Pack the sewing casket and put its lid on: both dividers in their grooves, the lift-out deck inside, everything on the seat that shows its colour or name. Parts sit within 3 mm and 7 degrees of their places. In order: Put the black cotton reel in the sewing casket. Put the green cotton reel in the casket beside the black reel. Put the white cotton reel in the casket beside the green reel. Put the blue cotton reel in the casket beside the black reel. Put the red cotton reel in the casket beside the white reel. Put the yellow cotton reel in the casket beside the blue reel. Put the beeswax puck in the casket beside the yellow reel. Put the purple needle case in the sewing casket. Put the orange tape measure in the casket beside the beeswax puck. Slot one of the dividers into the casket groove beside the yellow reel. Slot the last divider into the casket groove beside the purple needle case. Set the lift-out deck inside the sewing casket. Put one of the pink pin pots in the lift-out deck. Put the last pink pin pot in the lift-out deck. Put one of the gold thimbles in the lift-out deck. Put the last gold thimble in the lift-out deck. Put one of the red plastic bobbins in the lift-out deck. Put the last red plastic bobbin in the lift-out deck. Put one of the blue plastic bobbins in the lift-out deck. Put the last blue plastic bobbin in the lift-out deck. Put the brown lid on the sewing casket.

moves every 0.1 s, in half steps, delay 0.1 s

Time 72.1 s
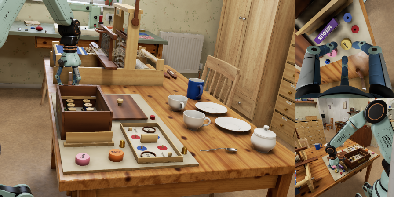C518 R427616612508599493427511568044t500470647i526515647m474515647e397497556

R500510500
hold
hold
hold
R499506498
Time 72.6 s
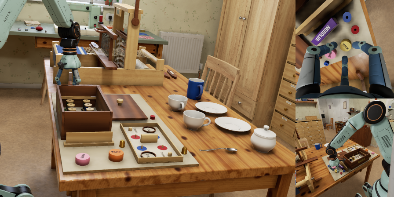C518 R427617612508599493427511568044t500470647i526515647m474515647e397497556

R499514498
R500520500
R500522500
R500520500
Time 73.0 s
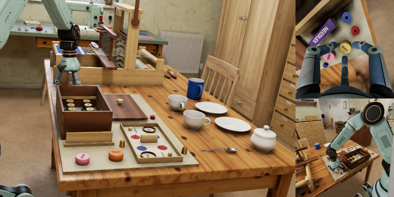C518 R427621612508599493427510568044t500470647i526515647m474515647e398498558

R500514500t500506500i495497500m505497500
R500508500
R500504500t500505500m505497500
Rt500504498i496497498m505497498
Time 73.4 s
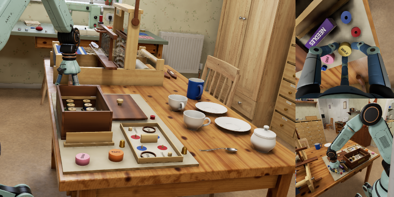C518 R427623612508599493427511568035t500475647i522513647m478513647e399499559

Rt500509497i490494496m510494496
Ri490494496
Ri490494496m509494496
Ri491495496
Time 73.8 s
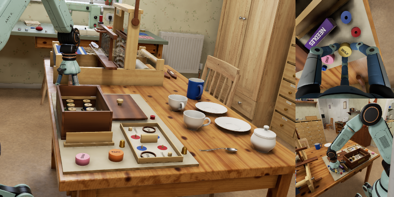C518 R427623612508599493427511568031t500477646i521512646m480512646e399499559

Rt500506498i492496497m508495497
R500496500t500505498i493496497m507496497
R500476500i494496498m506497498
R502452496t500504498
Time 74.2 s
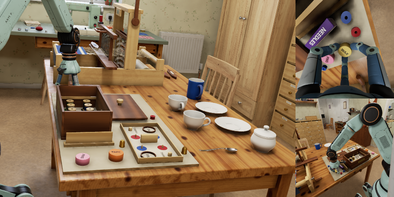C518 R427621612508599493427511568031t500477646i521512646m480512646e398498558

R507426486i494497498
R512408477501500502500
R521406456t500506498i492496497m507496497
R529418438t500507498i490495496m509495496
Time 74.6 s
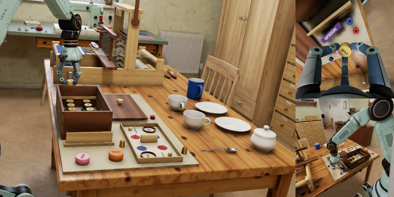C518 R430603607507600494427509568031t500477646i521512646m480512646e393492546

R539442422i490494496m510494496
R545464411
R547484405498500501500i491495496m509495496
R548498402t500506498i492496497m507496497
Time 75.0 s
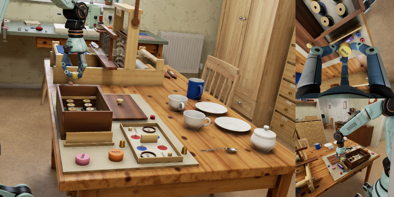C518 R439594588507600494427509568031t500477646i521512646m480512646e387488533

R548510402500500500500t500505498i493497497m506497497
R547518405i494497498m506497498
R549522403500500500500t500504499m506497498
R547524405t500504498i493496497
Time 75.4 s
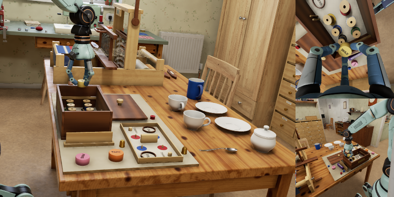C518 R449597567506600496427507568031t500477646i521513646m479512646e385487530

R549526403m507496497
R547530405498500501500
R546540409t500505498
R541552418t500508498i490494496m510495496
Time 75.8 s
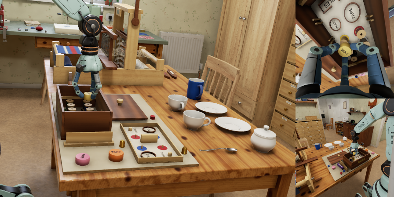C518 R458604547505600496427506568031t500477646i521512646m479512646e389488531

R531560437t500509497i488494495m512494495
R520558462i488493495
R510548481t500507497i489494496m510494496
R504532492t500506497i491495496m509495496
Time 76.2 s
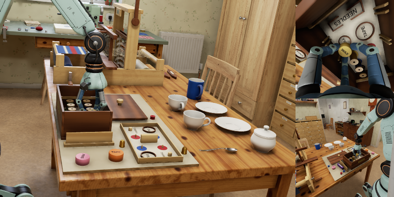C518 R463615537504600496427506568031t500477646i521512646m480512646e399491532

R502518499t500505498i492496497m508496497
R500510500m507496497
Rt500506498i491495497m508496497
Ri491495496
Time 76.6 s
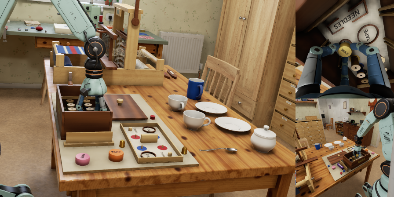C518 R463618537505600495427507568031t500477646i521512646m480512646e401492532

hold
hold
R500502500
R500506500499500498500
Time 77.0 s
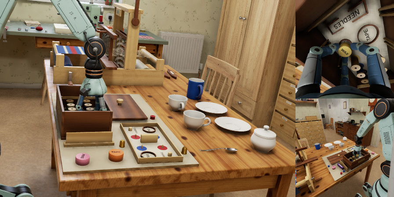C518 R463618537505600495427507568031t500477646i521512646m480512646e401492532

R500510500
R498510501
R500510500
R500510500
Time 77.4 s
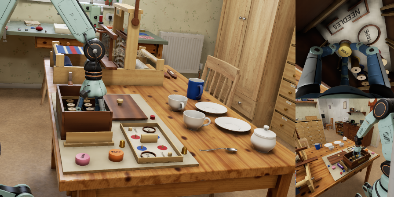C518 R463620537506600495427508568031t500477646i521512646m480512646e403492533

R500508500
R500504500
R500500500t500507497m509495496
hold
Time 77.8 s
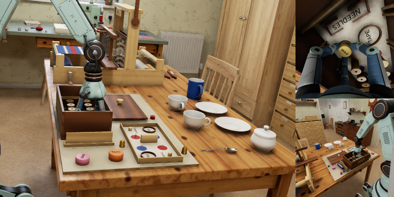C518 R463621537506600495427508568031t500477646i521512646m480512646e403493533

hold
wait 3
R500500500502500499500t500504499i495498498m505497498
Rt500501500i499500500m501500500
R500500500500498497500t500498500i502501500m498501500
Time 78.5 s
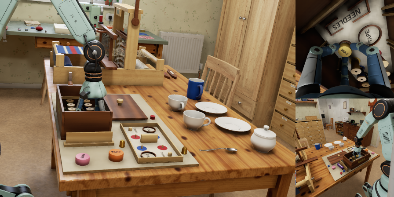C518 R463621537506600495427508568031t500477646i521512646m479512646e403493533

R500500500500498494500t500496500i503502500m497502500
Rt500494500i505502500m495503500
Rt500495500i504502500
hold
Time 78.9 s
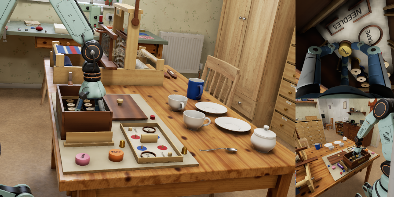C518 R463621537509600496427509567041t500472646i525514646m476514647e402492533

hold
Rt500499500
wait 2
R500494500
R500486500
R500474500
